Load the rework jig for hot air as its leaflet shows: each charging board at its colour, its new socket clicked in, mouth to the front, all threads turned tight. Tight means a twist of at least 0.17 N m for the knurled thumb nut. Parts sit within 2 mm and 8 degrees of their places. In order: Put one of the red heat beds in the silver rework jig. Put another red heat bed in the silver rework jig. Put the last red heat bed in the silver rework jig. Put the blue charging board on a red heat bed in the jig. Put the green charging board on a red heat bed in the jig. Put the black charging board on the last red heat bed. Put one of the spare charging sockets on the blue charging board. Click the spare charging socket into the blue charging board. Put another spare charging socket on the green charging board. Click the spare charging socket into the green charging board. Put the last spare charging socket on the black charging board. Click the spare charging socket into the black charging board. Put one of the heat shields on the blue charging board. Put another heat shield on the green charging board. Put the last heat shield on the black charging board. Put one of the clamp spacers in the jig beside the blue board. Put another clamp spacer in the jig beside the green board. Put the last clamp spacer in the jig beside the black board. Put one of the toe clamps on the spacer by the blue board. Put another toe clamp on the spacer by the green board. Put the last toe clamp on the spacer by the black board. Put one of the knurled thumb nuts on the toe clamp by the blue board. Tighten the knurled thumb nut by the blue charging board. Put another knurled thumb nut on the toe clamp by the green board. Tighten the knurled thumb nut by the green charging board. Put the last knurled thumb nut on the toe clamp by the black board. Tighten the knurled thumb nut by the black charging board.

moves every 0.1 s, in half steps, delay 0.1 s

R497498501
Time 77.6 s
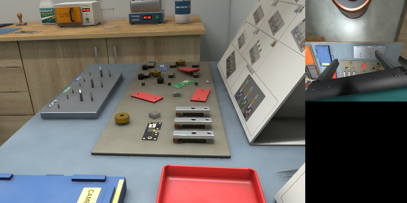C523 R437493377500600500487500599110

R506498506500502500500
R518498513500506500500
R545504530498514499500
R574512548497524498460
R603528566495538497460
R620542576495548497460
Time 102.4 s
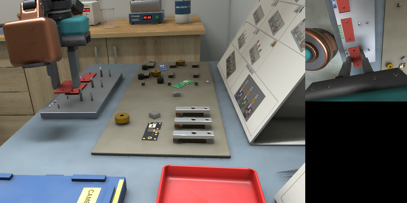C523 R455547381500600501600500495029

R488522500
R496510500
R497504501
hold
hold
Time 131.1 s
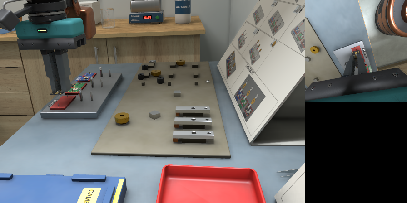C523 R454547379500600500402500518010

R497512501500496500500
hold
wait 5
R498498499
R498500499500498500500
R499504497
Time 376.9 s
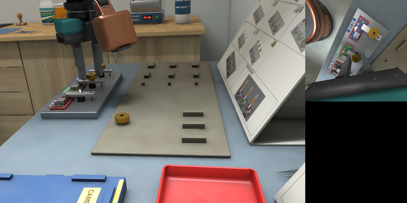C523 R464548403500600500571500570030

R498498499500358500500
R498498499501360498500
R498498499501360498500
R498498499500360500500
R498498499500358500500
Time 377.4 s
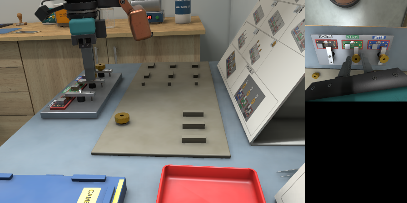C523 R464548403500600500486500599030

R499498502500358500500
R500496500500358500500
R498496499500360500500
R498496499500360500500
R498498499500360500500
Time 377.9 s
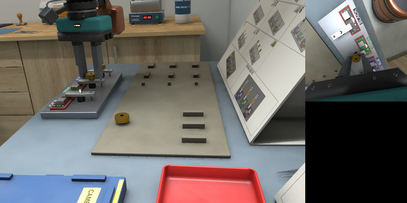C523 R464548403500600500404501527030

R497498501500358500500
R498498499500358500500
R498498499499358502500
R498498499499360502500
R500498500499360502500
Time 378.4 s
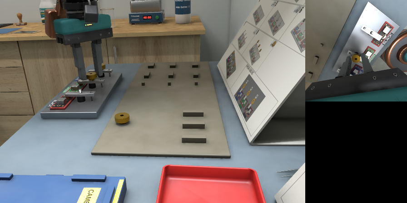C523 R464548403501600500428501431030

R499498502500368500495
R497498501500404500500
R497498501500450500495
hold
R498498499500498500495
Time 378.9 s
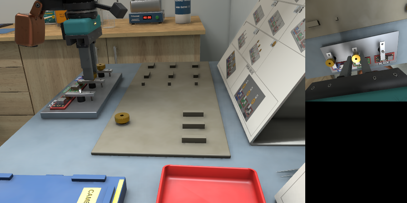C523 R464548403500600500493501400024

R498498499500500500504
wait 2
R498498499500546500500
R498498499500594500500
R498498499500630500500
R498498499500640500500
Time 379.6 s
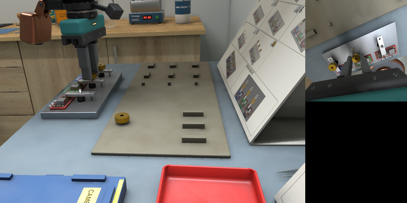C523 R464548403500600500462500407024

R498498499500640500500
R498498499500642500500
R498498499500640500500
R498498499500640500500
R498498499500640500500
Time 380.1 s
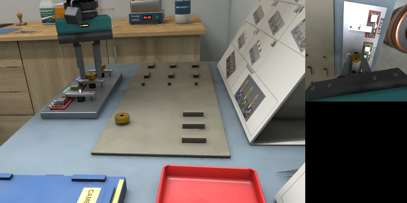C523 R464548403500600500401500485024

R498496499500642500500
R498496499500642500500
R498496499500642500500
R498496499500642500500
R498496499500642500500
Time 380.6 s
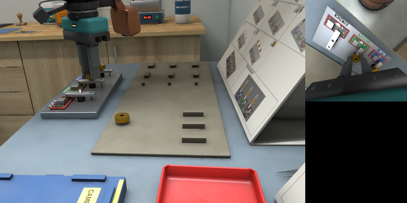C523 R464548403500600500438500578024

R498496499500640500500
R498496499500640500500
R498496499500640500500
R498496499498642499500
R497496501498642499500
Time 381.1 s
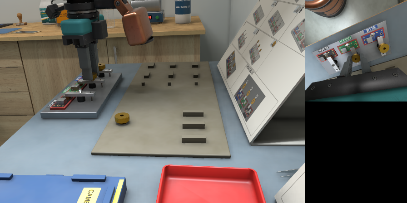C523 R464548403500600501536500593024

R497496501500642500500
R497496501500640500500
R497496501500640500500
R498496499500640500500
R498496499500642500500
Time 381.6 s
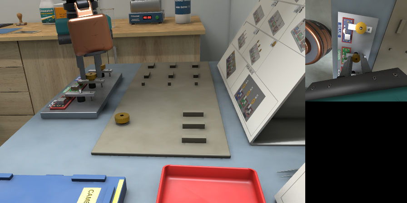C523 R464548403501600500599499516024

R498496499502642501500
R497496501502642501500
R497496501502642501500
R497496501502634501500
R497496501502594501500
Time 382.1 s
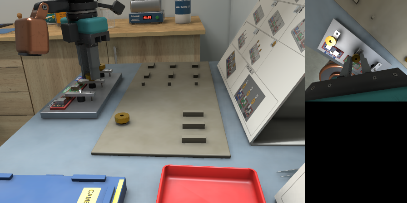C523 R464548403501600500564499423024

R498496499502550501510
R498496499502516501506
hold
hold
R499498502
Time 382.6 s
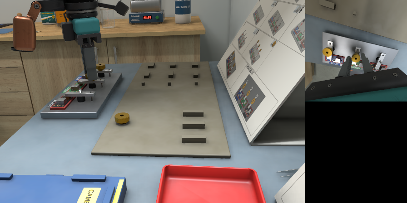C523 R464548403500600500536500407030

hold
hold
hold
R498498499500454500500
R498498499500410500500
R498498499498374499500
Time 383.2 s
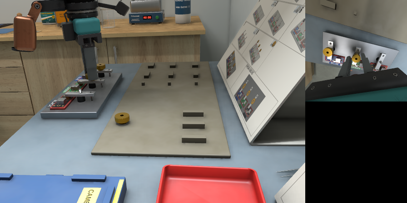C523 R464548403500600500540500408030

R498498499498366499500
R497496501498364499500
R497496501500364500500
R497498501500364500500
R498498499500364500500
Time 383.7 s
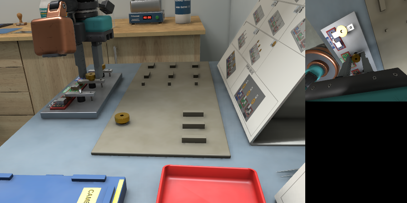C523 R464548403500600500598500480030

R498498499501364498500
R498498499501364498500
R498498499501364498500
R498498499499366497500
R498496499499366497500
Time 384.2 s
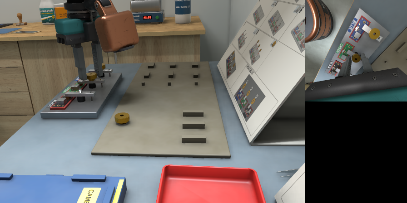C523 R464548403500600500569500572030

R497496501500364500500
R497496501500364500500
R500498500500364500500
R498498499501364498500
R498498499500364500500
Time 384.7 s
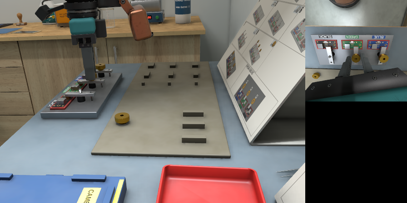C523 R464548403500600500476500597030

R498498499500364500500
R498498499500378500470
R498498499502418501500
hold
hold
